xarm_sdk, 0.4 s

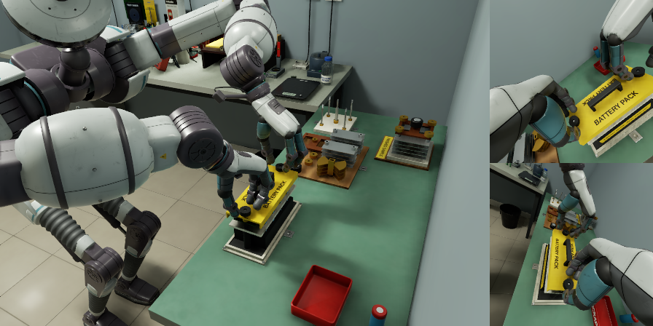R 724 -113 145, -1 -1 -100, 42 91 -1, 31, tips 22 32 153, 33 84 155, 9 84 154. L 728 80 146, 1 2 -100, -99 15 0, 31, tips 21 -32 153, 34 -83 154, 9 -84 154. Base. Camera 1040 -680 674, -40 74 -54, 89 45 -5
right.set_servo_cartesian([724.4, -113.1, 144.6, -179.4, -0.2, 155.3])
right.set_gripper_position(223)
right.move_thumb(21.6, 32.3, 152.8)
right.move_index(33.3, 83.7, 154.5)
right.move_middle(9.1, 84.0, 154.5)
left.set_servo_cartesian([727.7, 80.1, 145.6, -179.8, 1.2, -98.8])
left.set_gripper_position(225)
left.move_thumb(21.4, -31.8, 152.9)
left.move_index(33.8, -83.5, 154.5)
left.move_middle(9.4, -83.8, 154.0)
base.move(0.0, 0.0, 0.0)

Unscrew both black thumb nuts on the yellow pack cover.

right.set_servo_cartesian([723.5, -112.1, 144.2, -180.0, 0.2, 125.1])
right.set_gripper_position(227)
right.move_thumb(21.7, 32.0, 153.1)
right.move_index(33.3, 83.6, 154.5)
right.move_middle(9.4, 85.0, 154.5)
left.set_servo_cartesian([729.3, 81.7, 144.6, -179.9, 0.5, -129.1])
left.set_gripper_position(226)
left.move_thumb(21.0, -31.7, 152.9)
left.move_middle(9.4, -83.7, 154.0)
base.move(0.0, 0.1, 0.0)
